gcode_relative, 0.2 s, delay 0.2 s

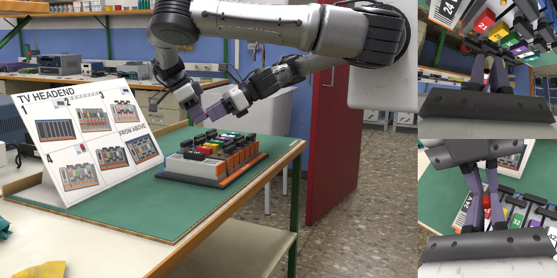R 473 56 188, 75 44 -50, 50 -86 0, 14. L 506 75 179, -43 -26 -87, 51 -86 0, 14. Base. Camera -74 1098 417, 46 -85 -25, -88 -47 -1

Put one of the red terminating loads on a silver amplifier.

T1 G91 G1 X0.0 Y0.0 Z0.0 A0.0 B0.0 C0.0 S7.0
T2 G91 G1 X0.0 Y0.0 Z0.0 A0.0 B0.0 C0.0 S25.8
